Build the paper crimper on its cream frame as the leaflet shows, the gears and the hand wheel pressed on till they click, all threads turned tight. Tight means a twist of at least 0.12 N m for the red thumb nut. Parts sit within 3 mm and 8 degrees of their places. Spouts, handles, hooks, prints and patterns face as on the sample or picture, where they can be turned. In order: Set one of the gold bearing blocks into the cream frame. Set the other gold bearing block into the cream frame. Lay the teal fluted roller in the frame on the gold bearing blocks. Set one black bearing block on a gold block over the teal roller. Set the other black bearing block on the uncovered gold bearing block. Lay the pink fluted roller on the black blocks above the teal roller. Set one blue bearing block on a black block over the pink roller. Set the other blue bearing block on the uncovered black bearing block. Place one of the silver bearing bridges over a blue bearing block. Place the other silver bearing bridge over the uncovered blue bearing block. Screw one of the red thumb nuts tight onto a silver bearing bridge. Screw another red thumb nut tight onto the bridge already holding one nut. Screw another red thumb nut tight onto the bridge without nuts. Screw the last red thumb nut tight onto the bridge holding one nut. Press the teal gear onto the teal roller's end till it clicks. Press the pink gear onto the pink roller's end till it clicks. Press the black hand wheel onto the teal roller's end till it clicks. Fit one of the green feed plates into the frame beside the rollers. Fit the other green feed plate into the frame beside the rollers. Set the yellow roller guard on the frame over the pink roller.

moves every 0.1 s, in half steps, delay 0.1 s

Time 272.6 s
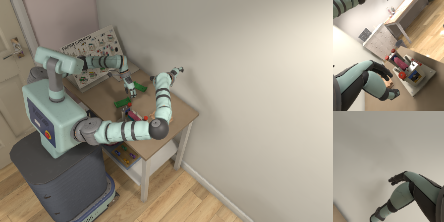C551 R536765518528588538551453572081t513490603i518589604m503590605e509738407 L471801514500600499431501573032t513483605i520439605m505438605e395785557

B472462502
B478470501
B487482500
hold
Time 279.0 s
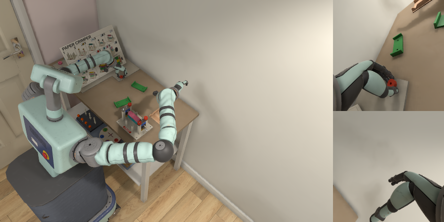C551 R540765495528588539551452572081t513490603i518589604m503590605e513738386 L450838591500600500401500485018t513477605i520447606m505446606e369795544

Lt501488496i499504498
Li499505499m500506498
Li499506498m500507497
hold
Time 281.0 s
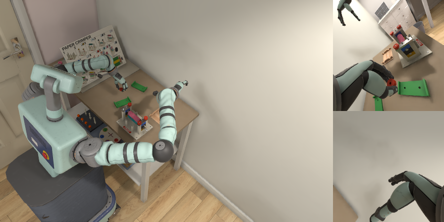C551 R540765495528588539551452572081t513490603i518589604m503590605e513738386 L456812535501600500409501541016t513475604i520447605m505446605e366791546

L514466403498528500500
L514466403498526500500
L514468405498524500500
L514474415498520500500
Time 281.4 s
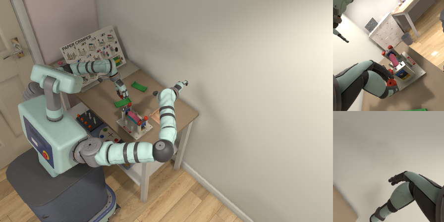C551 R540765495528588539551452572081t513490603i518589604m503590605e513738386 L459804511500600500421500561016t513475604i520447605m505446605e379787544

L514486429500516500500
L507512459500510500500
L500532488
L496524499
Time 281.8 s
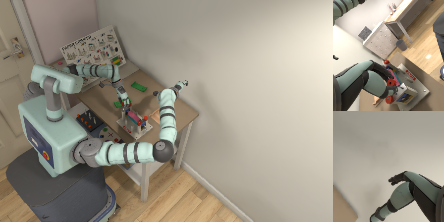C551 R540765495527588539551452572081t513490603i518589604m503590605e513738386 L462803499500600500427500569016t513475604i520447605m505446605e385787542

Le499516494
hold
hold
L498498500
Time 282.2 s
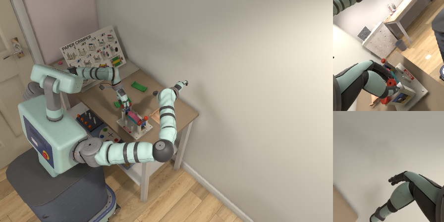C551 R540765495528588539551452572081t513490603i518589604m503590605e513738386 L462807499500600499428500569016t513475604i520447605m505446605e384790541

L498502502
L498504502
L498504502498500498500
L496504501
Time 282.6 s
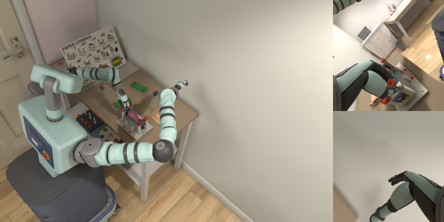C551 R540765495527588539551452572081t513490603i518589604m503590605e513738386 L462808499500600499428500569016t513475604i520447605m505446605e384791541

L496506499
L498506500
L498506500
L498506500
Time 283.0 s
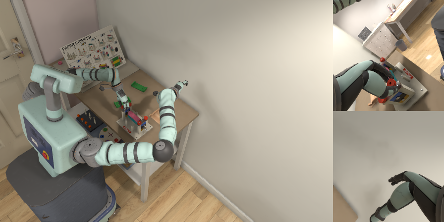C551 R540765495527588539551452572081t513490603i518589604m503590605e513738386 L462809499501600499428501569016t513475604i520447605m505446605e383793540

L498508500
L498508500
hold
L498498500
